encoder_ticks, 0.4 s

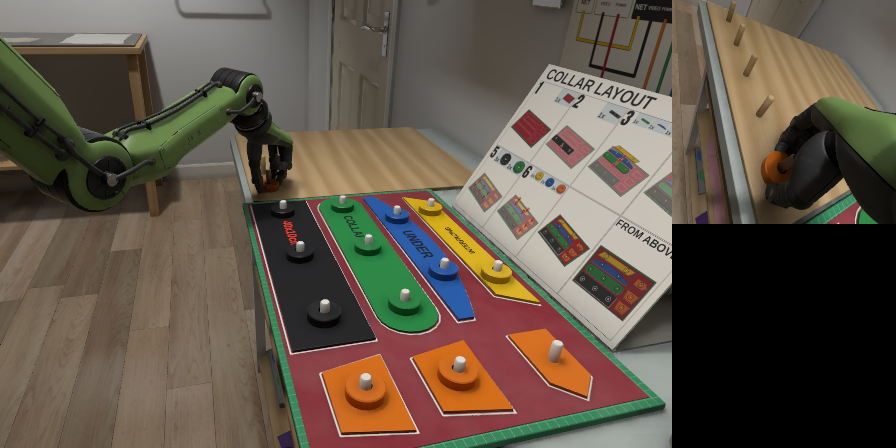R joints 30 -3 76 -68 -4, 647 -122 25, 0 0 -100, 100 8 0, 35, tips 15 21 124, 24 70 125, 7 71 125, -10 40 63. Torso joints 712. Base. Camera -56 -707 397, 76 46 -45, 53 -85 3
2384,2014,2908,1270,2002,35,15,21,124,24,70,125,7,71,125,-10,40,63,712,0,0,2048

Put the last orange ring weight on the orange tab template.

2413,2025,3024,1128,2019,20,16,33,122,23,65,124,7,64,124,-10,40,60,712,0,0,2048
